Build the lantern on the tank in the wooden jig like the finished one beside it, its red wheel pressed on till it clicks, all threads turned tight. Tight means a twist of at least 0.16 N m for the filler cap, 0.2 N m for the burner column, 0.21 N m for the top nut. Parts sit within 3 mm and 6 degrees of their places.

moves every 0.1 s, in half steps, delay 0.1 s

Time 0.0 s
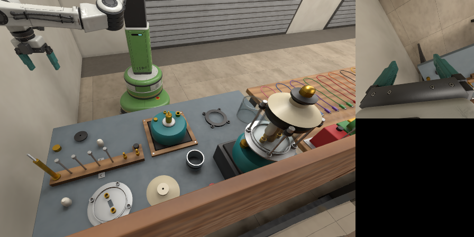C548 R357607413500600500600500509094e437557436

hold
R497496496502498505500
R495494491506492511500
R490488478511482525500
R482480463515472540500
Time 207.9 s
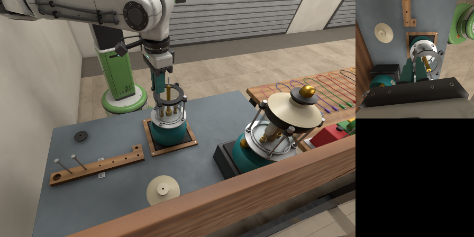C548 R489589354499600500452500588012e408531366

R500548500
R500534500
R499524502
R500518500
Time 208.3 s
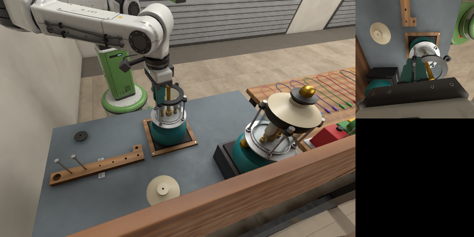C548 R489598354499600500452500588012e407535365

R500516500
R500510500
R500504500
hold
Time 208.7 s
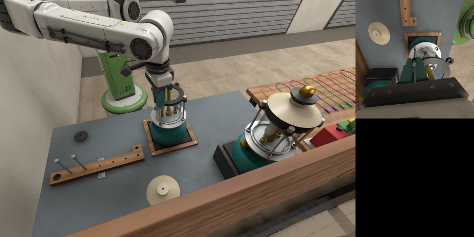C548 R489600354499600500452500588012e407536365

hold
R500500500500500500511
hold
hold
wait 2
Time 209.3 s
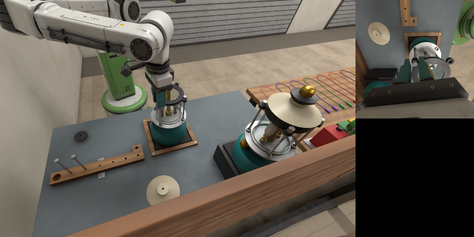C548 R489600354499600500452500588023e408536365

hold
hold
hold
hold
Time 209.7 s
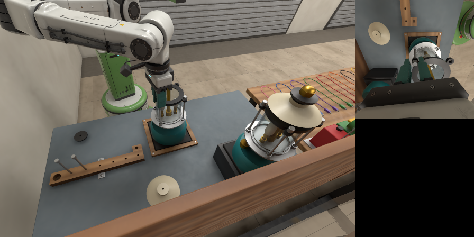C548 R489600354499600500452500588023e408536365

hold
hold
R500486500
R498470499500500500506e496494503
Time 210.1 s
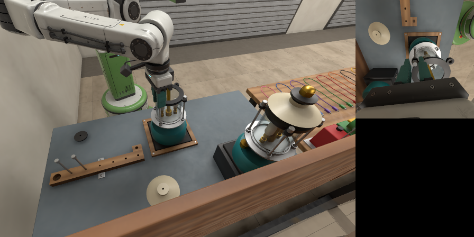C548 R489600354499600500452500588023e408536365

R489458495e489486508
R475458488
R447478476
R425506463
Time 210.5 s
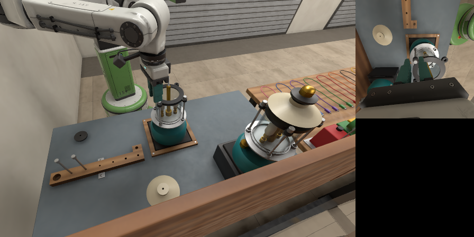C548 R483592352499600500452500588023e403533368

R405528453
R396536449
R393538446
R393538446
